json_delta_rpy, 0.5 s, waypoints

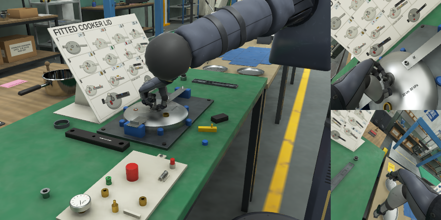R 417 -436 254, 0 0 -100, 100 0 0, 96, tips 15 -12 123, 21 106 124, 4 106 125, -13 107 122, -28 104 102. L 450 242 48, 0 0 -100, -100 -4 0, 7, tips 18 -31 106, 18 -63 108, 7 -43 65, -9 -40 58, -21 -40 53. Camera -137 1005 457, 53 -75 -39, -82 -58 -1

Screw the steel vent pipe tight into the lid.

{"right": {"position": {"x": 0.6, "y": -0.8, "z": -0.5}}, "left": {"position": {"x": 1.9, "y": -2.1, "z": -1.2}, "rotation": {"roll": -0.2, "pitch": 0.0, "yaw": -44.1}, "grip": 0.00, "thumb": {"thumb_x": 2.2, "thumb_y": -19.4, "thumb_z": -11.3}, "index": {"index_x": 4.0, "index_y": 19.4, "index_z": -11.4}, "middle": {"middle_x": 0.0, "middle_y": -1.0, "middle_z": -2.4}, "ring": {"ring_x": -0.5, "ring_y": -0.8, "ring_z": -1.2}, "little": {"little_x": 0.0, "little_y": -0.8, "little_z": -0.9}}}
